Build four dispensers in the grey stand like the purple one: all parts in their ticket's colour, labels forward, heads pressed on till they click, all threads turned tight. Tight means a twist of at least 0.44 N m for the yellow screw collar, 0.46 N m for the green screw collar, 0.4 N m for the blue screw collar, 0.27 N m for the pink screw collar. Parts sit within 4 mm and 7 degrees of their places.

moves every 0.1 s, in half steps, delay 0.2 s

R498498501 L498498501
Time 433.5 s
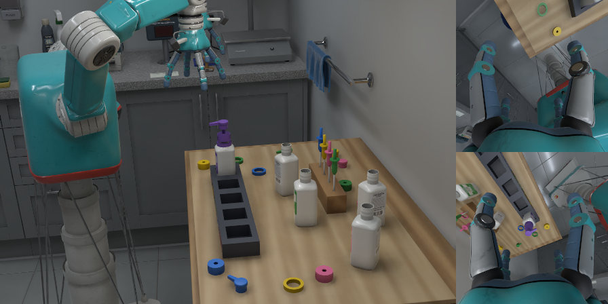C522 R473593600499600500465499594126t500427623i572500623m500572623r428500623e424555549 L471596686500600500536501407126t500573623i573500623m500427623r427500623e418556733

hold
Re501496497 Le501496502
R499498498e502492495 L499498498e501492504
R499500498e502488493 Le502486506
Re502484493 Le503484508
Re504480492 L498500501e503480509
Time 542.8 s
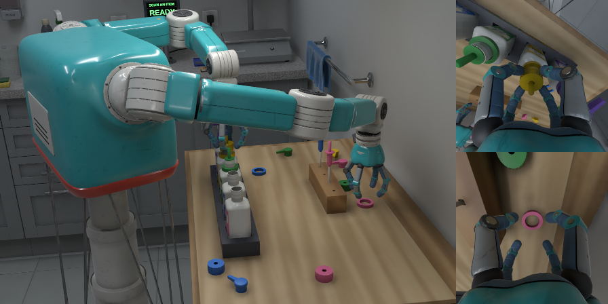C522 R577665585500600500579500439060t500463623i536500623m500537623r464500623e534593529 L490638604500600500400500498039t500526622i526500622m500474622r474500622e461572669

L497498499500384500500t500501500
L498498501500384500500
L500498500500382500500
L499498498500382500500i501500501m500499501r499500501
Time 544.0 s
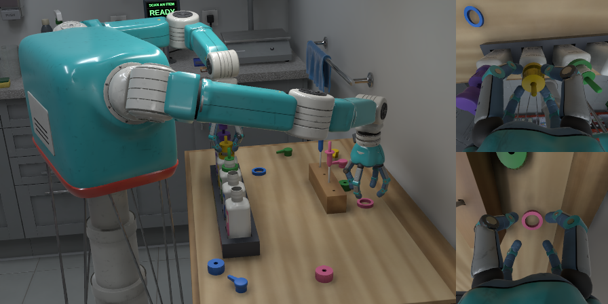C522 R577665585500600500579500439060t500463623i536500623m500537623r464500623e534593529 L490638604500600500586500448043t500528623i528500623m500472623r472500623e461573669

L497498499500382500500
L497498499500382500500
L499498498500384500500
L499498498500384500500t500499500m500501500r501500500
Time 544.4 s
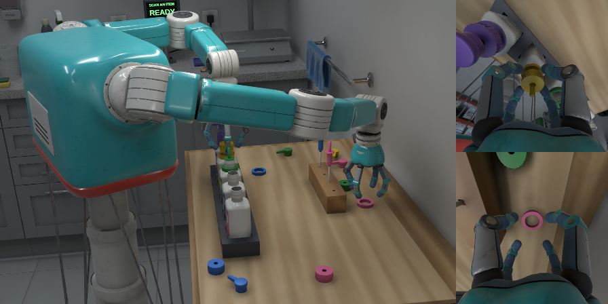C522 R577665585500600500579500439060t500463623i536500623m500537623r464500623e534593529 L490638604500600500591500542044t500529623i528500623m500471623r472500623e461574670

L497498499500384500500t500495500i495500500m500505500r505500500
L497496499500384500500
L497496499500414500500t500495500m500505500r505500500
L497498499500460500500t500499500i499500500m500502500r502500500
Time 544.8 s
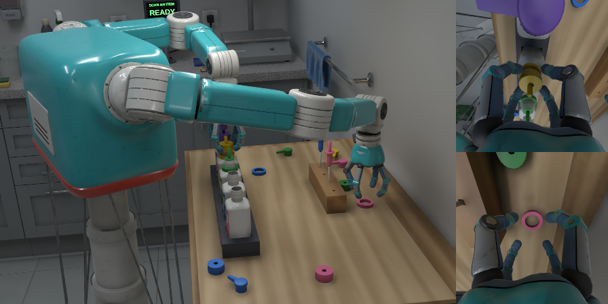C522 R577665585500600500579500439060t500463623i536500623m500537623r464500623e534593529 L490638604500600500538500592040t500526623i527500623m500473623r474500623e461574669

Lt500494498i492500497m500509497r509500497
Lt500489495i484500493m500517492r517500492
L497498499500500500500t500488495i483500493m500518492r517500492
L499496498i484500493
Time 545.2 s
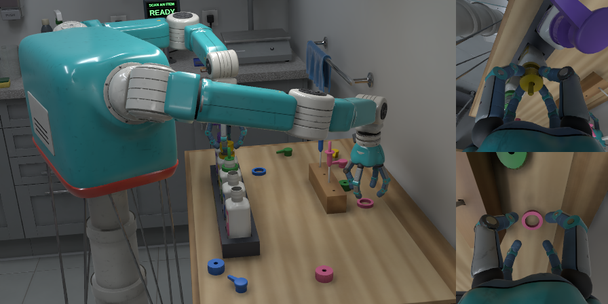C522 R577665585500600500579500439060t500463623i536500623m500537623r464500623e534593529 L490638604500600500511500599032t500522623i523500622m500477623r478500623e461574669

L499496498500504500500i484500493r516500493
L498496501500526500500t500489495
L498498501500554500500i483500492m500517492r517500492
L497498499500584500500
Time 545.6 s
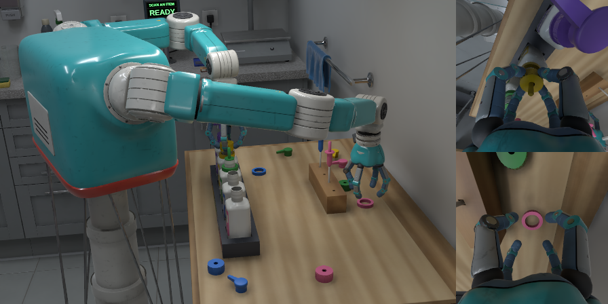C522 R577665585500600500579500439060t500463623i536500623m500537623r464500623e534593529 L490638604500600500518500598030t500521622i522500622m500478622r479500622e461574669

L499498498500604500500
L499498498500614500500
L497496499500616500500
L497496499501616497500
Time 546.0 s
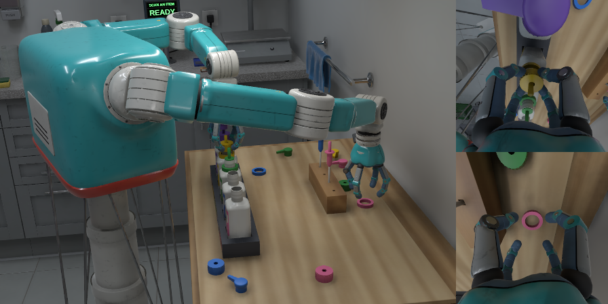C522 R577665585500600500579500439060t500463623i536500623m500537623r464500623e534593529 L490638604500600500571500571030t500521622i522500622m500478622r479500622e461574669

L500498500501618497500t500488495i482500492m500518492r518500492
L500498500500618500500
L498498501500616500500t500488494i481500491m500519491r519500491
L497498499500616500500t500487494m500520491
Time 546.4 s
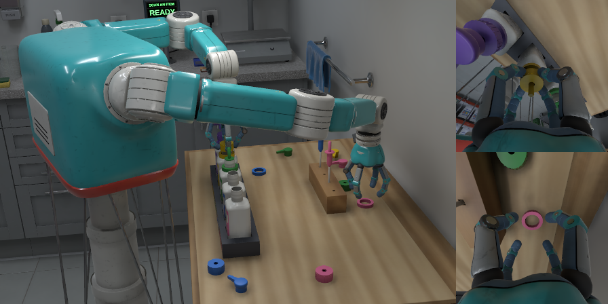C522 R577665585500600500579500439060t500463623i536500623m500537623r464500623e534593529 L490638604500600500600500492029t500521622i522500622m500478622r479500622e461573669

L497498499502616499500
L497498499502616499500i480500490m500520490r520500490
L498498501500618500500
L500498500500618500500
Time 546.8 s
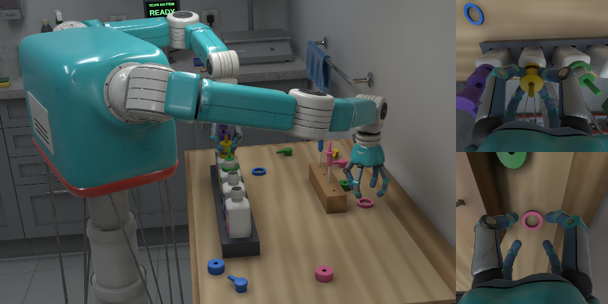C522 R577665585500600500579500439060t500463623i536500623m500537623r464500623e534593529 L490638604500600500560500420029t500521622i522500622m500478622r479500622e461573669

L500498500499616498500t500486493m500521489r521500489
L497496499499616498500i479500489
L498496501500616500500
L499498498502618499500m500522489
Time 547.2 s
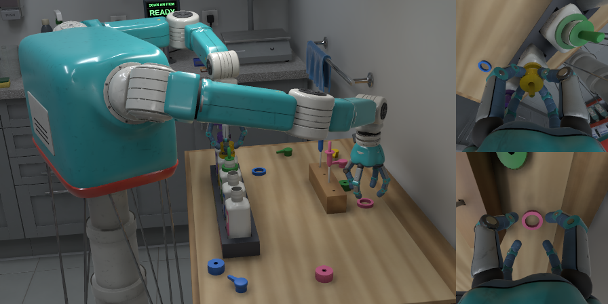C522 R577665585500600500579500439060t500463623i536500623m500537623r464500623e534593529 L490638604500600500478500402029t500521622i522500622m500478622r479500622e461573669

L499498498502618499500
L497498499500616500500
L498496501500616500500
L498496501499616498500
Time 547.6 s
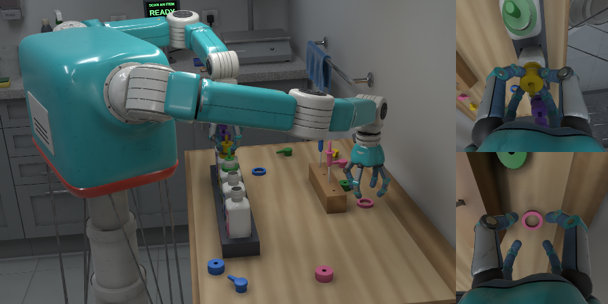C522 R577665585500600500579500439060t500463623i536500623m500537623r464500623e534593529 L490639604500600500407500463029t500521622i522500622m500478622r479500622e461573669

L499498498499618498500t500489495i483500492m500517492r517500492
L499498498502618499500t500496499i494500498m500506498r506500498
L497498499502608499500t500501500i501500500m500499500r499500500
L497498499500568500500t500502500i502500500m500498500r498500500
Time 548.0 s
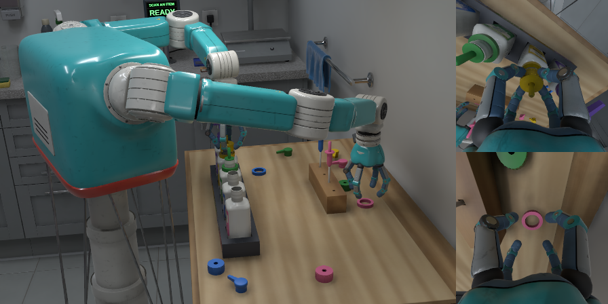C522 R577665585500600500579500439060t500463623i536500623m500537623r464500623e534593529 L490639604500600500407500537029t500521622i522500622m500478622r479500622e461573669

L497498499500522500500t500503500i503500500m500497500r497500500
L499496498500478500500t500503500i503500500m500497500r497500500
L499496498500446500500
L497498499500418500500
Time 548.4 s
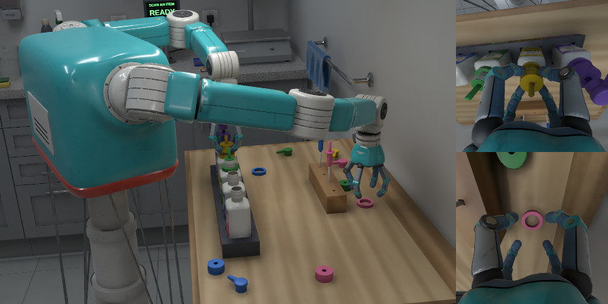C522 R577665585500600500579500439060t500463623i536500623m500537623r464500623e534593529 L490639604500600500427500569035t500524623i525500622m500475623r476500623e461573669

L498498501500396500500
L498498501500386500500t500501500m500499500r499500500
L499498498500384500500t500502500i501500500m500499500r498500500
L497498499500384500500
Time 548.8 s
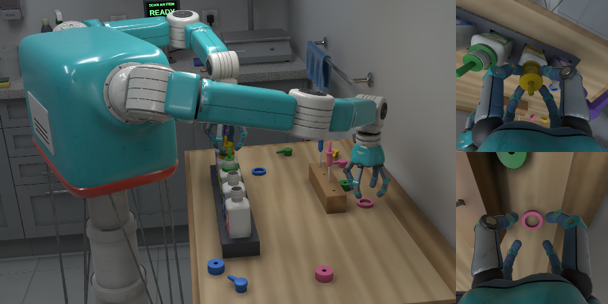C522 R577665585500600500579500439060t500463623i536500623m500537623r464500623e534593529 L490639604500600500401500511039t500526623i527500622m500473623r474500623e461573669

L497496499500382500500m500499500r498500500
L498496501500382500500t500501500i501500500m500499500
L499498498500384500500m500499500
L499498498500384500500
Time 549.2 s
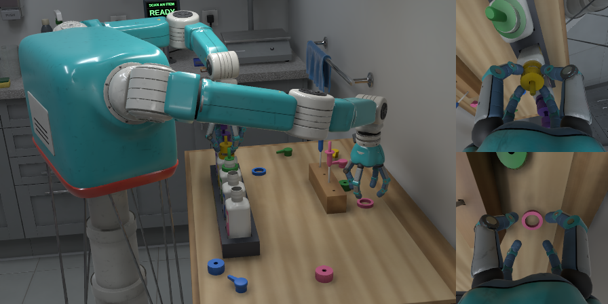C522 R577665585500600500579500439060t500463623i536500623m500537623r464500623e534593529 L490638604500600500427500432042t500527623i527500622m500472623r472500623e461573669

L497498499500384500500
L498496501500384500500
L497496499500384500500r499500500
L497498499500384500500
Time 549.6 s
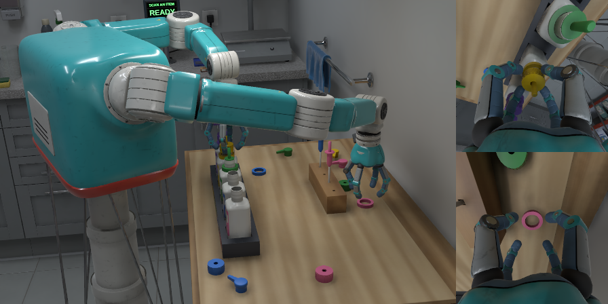C522 R577665585500600500579500439060t500463623i536500623m500537623r464500623e534593529 L490639604500600500515500401043t500528623i528500622m500472623r472500623e461573669

L497498499500384500500
L497498499500382500500
L499498498500382500500
L499498498500384500500
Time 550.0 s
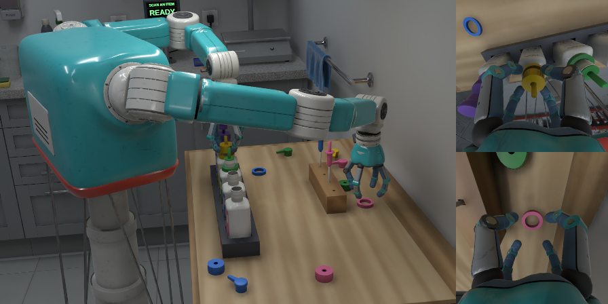C522 R577665585500600500579500439060t500463623i536500623m500537623r464500623e534593529 L490638604500600500578500438043t500528623i528500622m500472623r471500623e461574669

L497496499500384500500
L497496499500384500500
L498498501500384500500
L497498499500384500500
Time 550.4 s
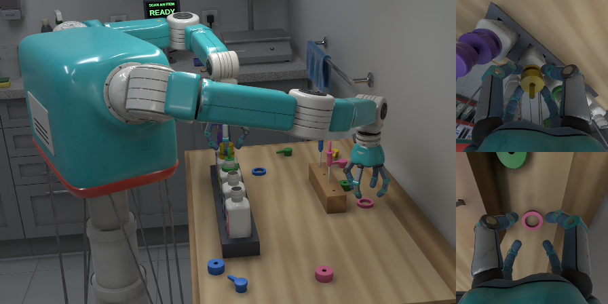C522 R577665585500600500579500439060t500463623i536500623m500537623r464500623e534593529 L490638604500600500598500519043t500528623i528500622m500472623r471500623e461574669

L497498499500384500500t500497500i497500500m500504500r503500500
L499498498498384501500t500496500m500505500r504500500e500498500
L499498498498390501500i496500500r504500500
L498496501500430500500t500496500i497500500m500504500r504500500
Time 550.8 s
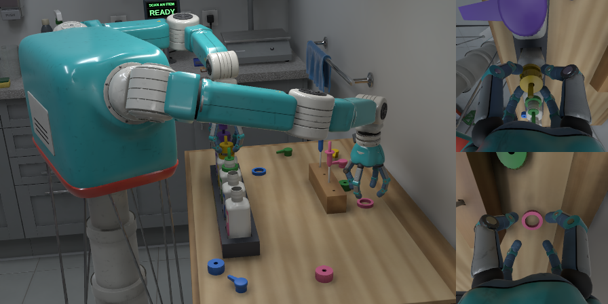C522 R577665585500600500579500439060t500463623i536500623m500537623r464500623e534593529 L490639604500600500550500587040t500527623i527500622m500473623r472500623e461575669

L497498499500474500500i496500500m500503500r504500500
Lt500497499i496500499m500506498r505500498
Lt500491497i487500495m500515494r513500495
L498496501500504500500t500485493i479500489m500523488r521500489
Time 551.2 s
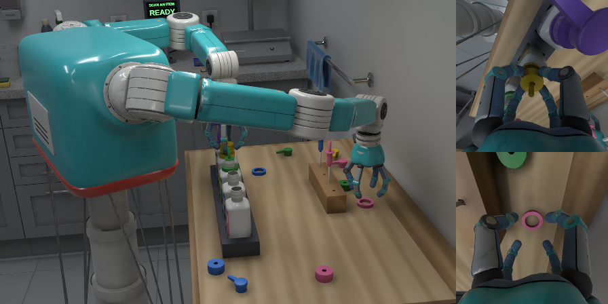C522 R577665585500600500579500439060t500463623i536500623m500537623r464500623e534593529 L490639604500600500510500599033t500523623i523500623m500477623r477500623e461574670

L498496501500524500500t500480489i472500483m500530482r528500484
L497496499502550499500i473500485m500528483r526500485
L499498498502578499500i474500486
L499498498500596500500i474500485m500528483r526500485
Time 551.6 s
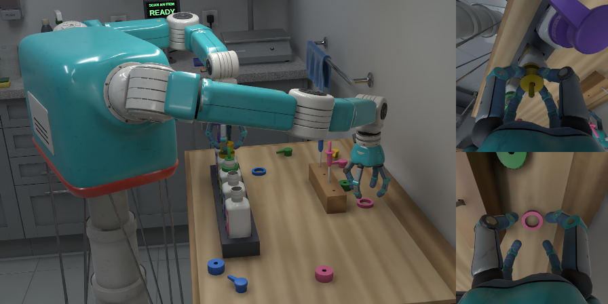C522 R577665585500600500579500439060t500463623i536500623m500537623r464500623e534593529 L490639604500600500528500596029t500521622i521500621m500479622r479500622e461574670

L497498499500604500500t500481489i473500484m500529482r527500484
L498498501500608500500
L498498501500608500500t500480489i472500483m500530481r528500483
L499498498501606497500t500482491i475500486m500527484r525500486
